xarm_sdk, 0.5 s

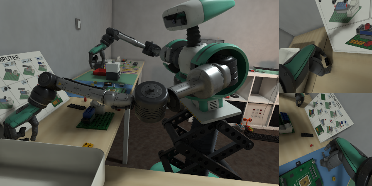R 559 -266 188, -1 0 -100, 91 42 -1, 25, tips 15 19 124, 15 74 125, 6 44 74, -10 40 66, -21 39 60. L 760 225 21, -1 -1 -100, -90 -43 1, 25, tips 15 -19 124, 15 -75 125, 6 -44 74, -10 -40 66, -22 -39 60. Base. Camera 464 778 379, -15 -94 -31, -99 14 6
right.set_servo_cartesian([559.3, -266.3, 187.6, -179.5, -0.5, 114.8])
right.set_gripper_position(217)
right.move_thumb(15.0, 19.3, 124.0)
right.move_index(15.3, 74.0, 125.2)
right.move_middle(6.5, 43.6, 74.0)
right.move_ring(-9.9, 39.9, 66.1)
right.move_little(-21.5, 38.6, 60.0)
left.set_servo_cartesian([759.8, 225.1, 21.2, 179.5, -0.2, -64.5])
left.set_gripper_position(223)
left.move_thumb(15.2, -19.1, 124.2)
left.move_index(15.2, -75.1, 125.3)
left.move_middle(6.2, -43.6, 74.4)
left.move_ring(-10.0, -40.1, 66.4)
left.move_little(-21.7, -38.9, 60.0)
base.move(0.0, 0.0, 0.0)

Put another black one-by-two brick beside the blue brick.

right.set_servo_cartesian([559.2, -266.2, 187.7, -179.5, -0.5, 114.8])
right.set_gripper_position(213)
right.move_thumb(15.2, 19.4, 124.0)
right.move_index(15.4, 74.5, 125.1)
right.move_middle(6.5, 43.5, 73.3)
right.move_ring(-9.9, 40.1, 65.7)
right.move_little(-21.2, 38.6, 60.1)
left.set_servo_cartesian([760.2, 225.2, 20.4, 179.6, -0.2, -64.6])
left.set_gripper_position(147)
left.move_thumb(15.3, -25.3, 124.2)
left.move_index(15.3, -68.0, 125.3)
left.move_middle(5.9, -43.6, 74.7)
left.move_ring(-10.1, -40.2, 66.0)
left.move_little(-21.5, -38.9, 60.1)
